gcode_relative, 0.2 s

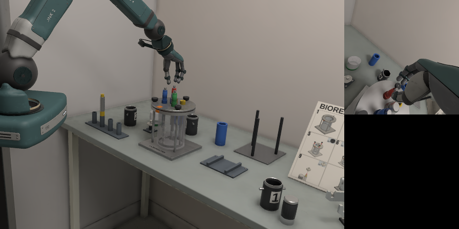R 474 452 273, 3 3 -100, 69 72 5, 28, tips 15 25 124, 24 68 125, 6 69 126. Base. Camera 533 -933 596, -4 95 -32, 100 6 7

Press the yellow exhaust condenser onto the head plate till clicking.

G91 G1 X-28.9 Y9.5 Z15.3 A4.7 B-4.5 C2.5 S27.9
